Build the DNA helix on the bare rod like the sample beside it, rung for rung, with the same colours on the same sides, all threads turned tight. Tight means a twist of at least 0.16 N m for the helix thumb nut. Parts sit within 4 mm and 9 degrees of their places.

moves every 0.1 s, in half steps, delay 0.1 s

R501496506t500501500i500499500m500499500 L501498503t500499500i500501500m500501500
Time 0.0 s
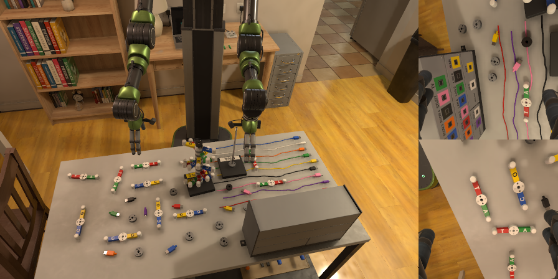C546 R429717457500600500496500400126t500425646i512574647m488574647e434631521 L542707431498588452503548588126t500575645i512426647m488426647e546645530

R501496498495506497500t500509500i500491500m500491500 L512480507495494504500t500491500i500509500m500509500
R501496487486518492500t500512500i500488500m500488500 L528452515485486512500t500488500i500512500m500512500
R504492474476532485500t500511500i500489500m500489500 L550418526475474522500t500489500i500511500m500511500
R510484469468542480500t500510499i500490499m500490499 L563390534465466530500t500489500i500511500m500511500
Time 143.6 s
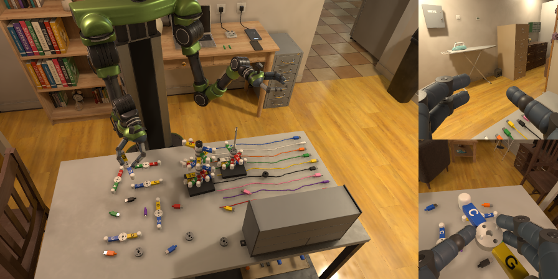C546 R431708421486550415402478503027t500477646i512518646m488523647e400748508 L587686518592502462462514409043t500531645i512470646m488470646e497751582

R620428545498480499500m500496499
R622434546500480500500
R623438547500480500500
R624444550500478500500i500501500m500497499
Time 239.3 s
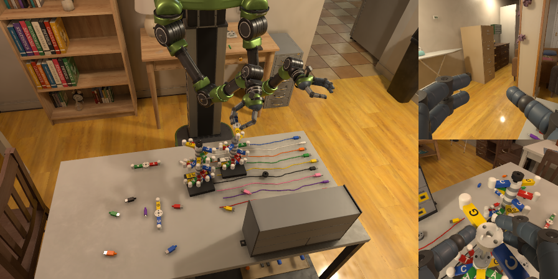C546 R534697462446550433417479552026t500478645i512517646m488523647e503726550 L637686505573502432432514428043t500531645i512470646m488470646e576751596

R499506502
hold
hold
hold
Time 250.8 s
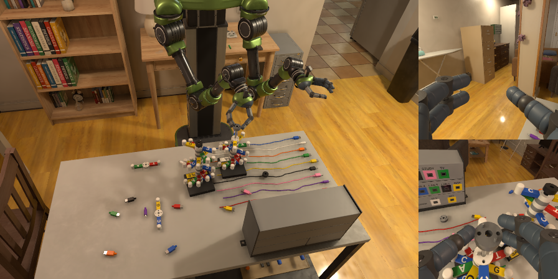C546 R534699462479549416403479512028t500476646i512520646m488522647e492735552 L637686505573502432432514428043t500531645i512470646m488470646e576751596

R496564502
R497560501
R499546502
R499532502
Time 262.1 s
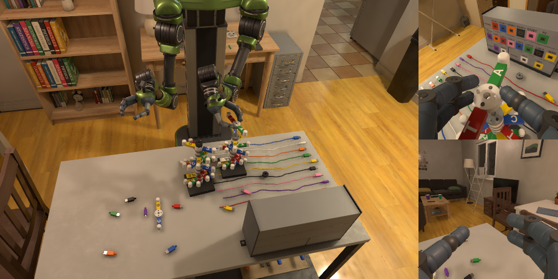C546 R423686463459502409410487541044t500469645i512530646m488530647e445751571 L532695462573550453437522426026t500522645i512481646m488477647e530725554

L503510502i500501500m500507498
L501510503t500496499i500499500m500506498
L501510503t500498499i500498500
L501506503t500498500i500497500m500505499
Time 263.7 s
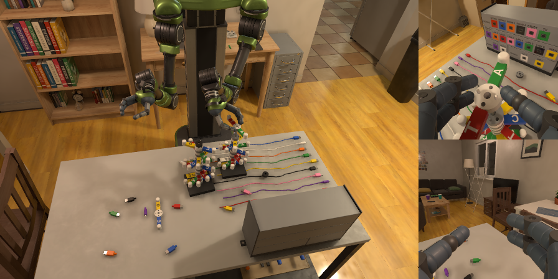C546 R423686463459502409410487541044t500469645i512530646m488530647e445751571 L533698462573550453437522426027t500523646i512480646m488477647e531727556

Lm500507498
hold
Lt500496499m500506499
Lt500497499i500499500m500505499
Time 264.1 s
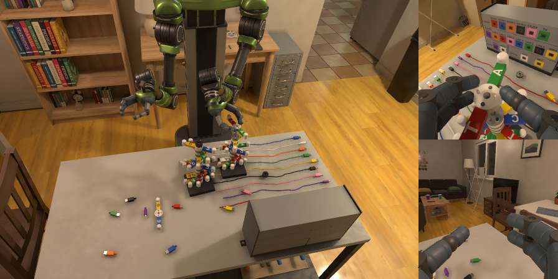C546 R423686463459502409410487541044t500469645i512530646m488530647e445751571 L533698462573550453437522426026t500522646i512481645m488477647e531727556

L502510504t500498500i500498501
L502530504t500499500m500504499
L501544503i500498501
L501546503
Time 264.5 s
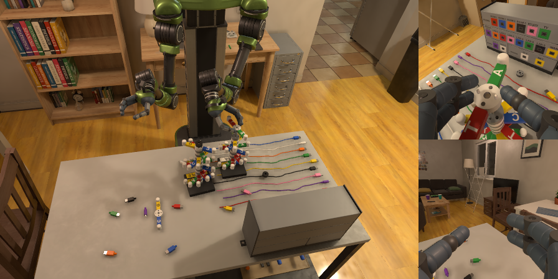C546 R423686463459502409410487541044t500469645i512530646m488530647e445751571 L533702462573550453437522426028t500523646i512480646m488477647e532729558

L501538503
L501530503i500499500
L501522503m500503499
L501518503
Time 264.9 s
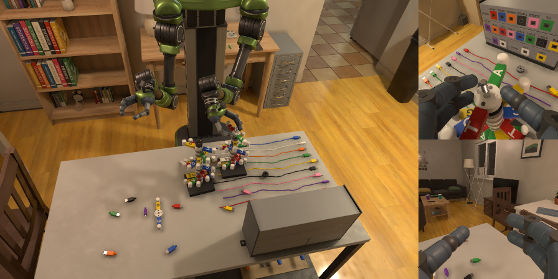C546 R423686463459502409410487541044t500469645i512530646m488530647e445751571 L532708462573550453437522426028t500523646i512479647m488477647e533732561

L502514504
hold
hold
hold
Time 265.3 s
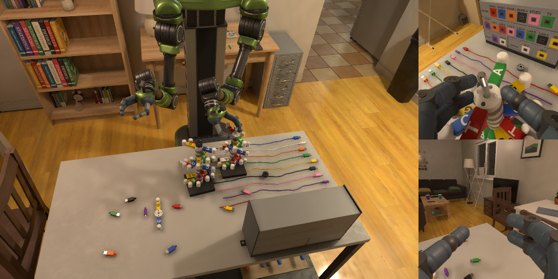C546 R423686463459502409410487541044t500469645i512530646m488530647e445751571 L532710462573550453437522426029t500523646i512478647m488477647e533733562

hold
Lt500499500m500501500
Lt500501500i500499500m500499500
Lt500502500i500497500m500498500
Lt500504500i500496500m500496500
L502498501t500505500i500495500m500495500
Lt500505500i500495500
Lm500498500
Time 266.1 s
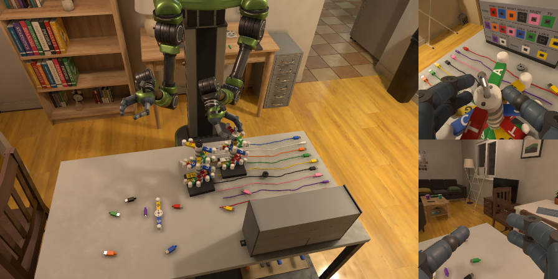C546 R423686463459502409410487541044t500469645i512530646m488530647e445751571 L533710462573550453437522426038t500528646i512474647m488472647e533733561

Lt500501499
hold
L501494503t500501500i500498500m500499500
L500478504
L492458509i500499500
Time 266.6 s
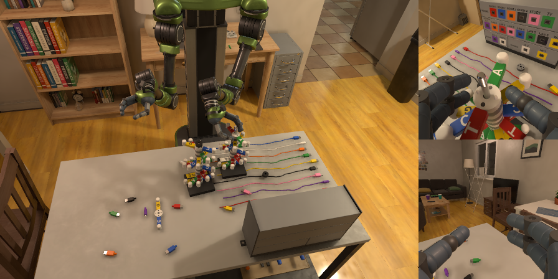C546 R423686463459502409410487541044t500469645i512530646m488530647e445751571 L532710462573550453437522426042t500530646i512471647m488471647e533732561

L472446523t500501500
L456444534500502500500
L469444528499516502500
L503444507499530502500
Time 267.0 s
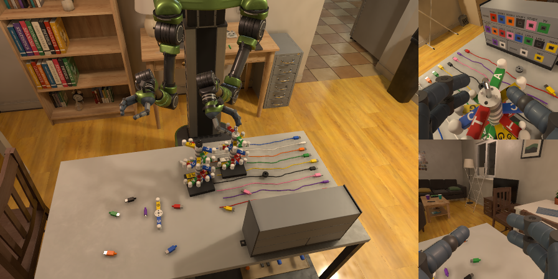C546 R423686463459502409410487541044t500469645i512530646m488530647e445751571 L527701465572550452436522426044t500531646i512470647m488470647e529729559

L552454469500538500500
L587466434500538500500
L605482409500536500500
L605494398500532500500
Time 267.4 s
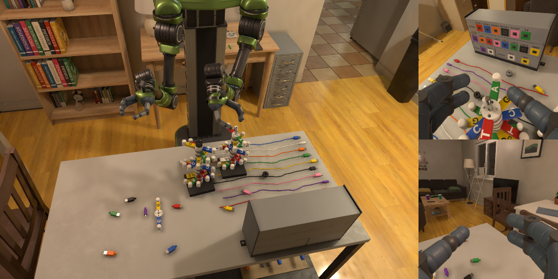C546 R423686463459502409410487540044t500469645i512530646m488530647e445751571 L535694459560550438422522442044t500531646i512470647m488470647e538728554

L598506394500532500500
L592516392497530501500
L586532391497530501500
L579548391499530502500
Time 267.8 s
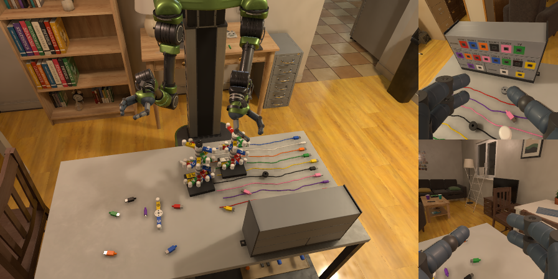C546 R423686463459502409410487541044t500469645i512530646m488530647e445751571 L552695439548550428412522457044t500531646i512470647m488470647e552724547

L568568394500530500500
L556584401500530500500
L540602412498528499500
L528616423499528502500
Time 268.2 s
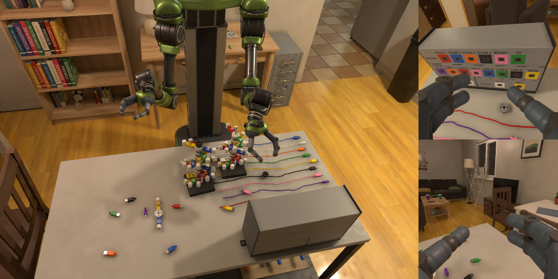C546 R423686463459502409410487540044t500469645i512530646m488530647e445751571 L563707420534550421406522473044t500531646i512470647m488470647e561721543

L514628438499526502500
L506636452499524502500
L494642468500522500500
L491642480500522500500
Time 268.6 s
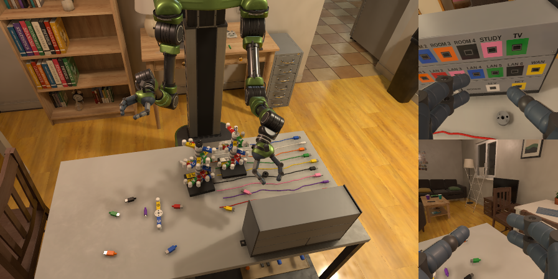C546 R423686463459502409410487540044t500469645i512530646m488530647e445751571 L566729409522550416403521488044t500531646i512470647m488470647e565719542

L489626491500520500500
L492600498500516500500
L494560501500510500500
hold
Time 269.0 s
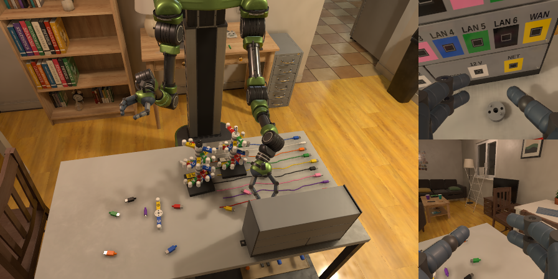C546 R423686463459502409410487541044t500469645i512530646m488530647e445751571 L564751407513550414402522498044t500531646i512470647m488470647e567718541

L499504502
hold
L501498503
L499502502
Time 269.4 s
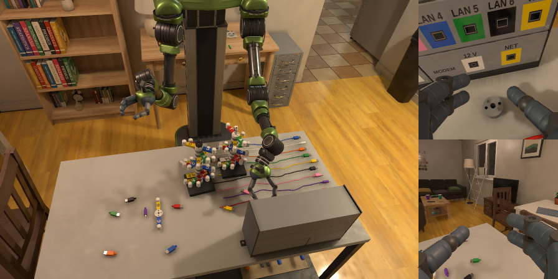C546 R423686463459502409410487541044t500469645i512530646m488530647e445751571 L563753407511550414402522500044t500531646i512470647m488470647e567718541

L500524496
L498546487
L499560490
L500556496
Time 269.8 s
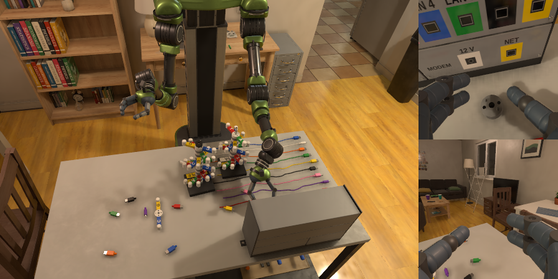C546 R423686463459502409410487541044t500469645i512530646m488530647e445751571 L563759405511550414402522500044t500531646i512470647m488470647e567714538

L501544503
L501530503t500495500i500504500m500505500
Lt500494500i500505500m500506500
Lt500494500i500505500
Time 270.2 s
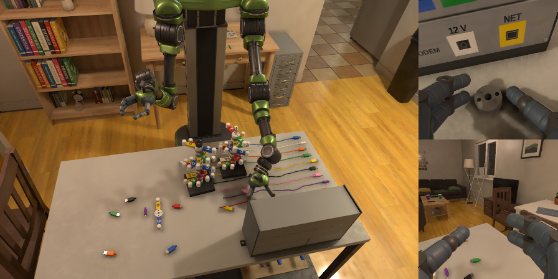C546 R423686463459502409410487541044t500469645i512530646m488530647e445751571 L563766404511550414402521499038t500528646i512473647m488473647e567710536

Lt500495500i500505500m500505500
Lt500496499i500502499m500503499
Lt500488496i500509498m500510497
Lt500487496i500509498m500511497
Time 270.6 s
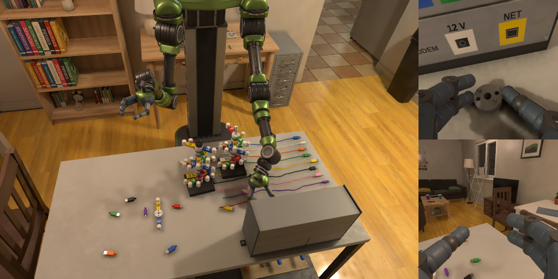C546 R423686463459502409410487541044t500469645i512530646m488530647e445751571 L563766404511550414402522500028t500523645i512478646m488477647e567710536

L500486504t500492498i500505499m500508498
L500472504m500510498
L503448507t500497499i500499500m500508498
L507426511t500498499i500498500m500507498
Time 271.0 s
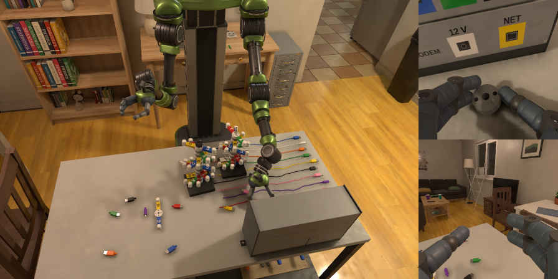C546 R423686463459502409410487541044t500469645i512530646m488530647e445751571 L563762404511550414402522500024t500521645i512483645m488476647e567713537

L522408532498498499500t500499500i500497501
L535398557498496499500
L546396578t500496499i500499500m500508498
L545392587499496502500t500494498i500501500
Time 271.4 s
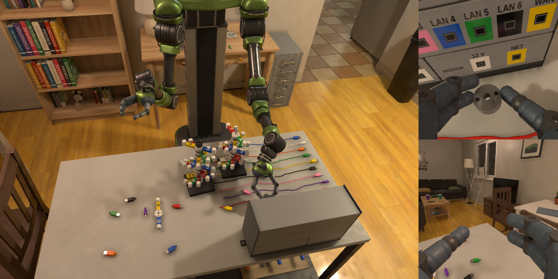C546 R423686463459502409410487541044t500469645i512530646m488530647e445751571 L568746412513550414402522498027t500523645i512481646m488477647e568724546

L537390589499494502500t500493498i500502499m500508498
L527388589500494500500t500492498i500503500m500509498
L516386589500494500500i500503499m500510497
L505384588500494500500
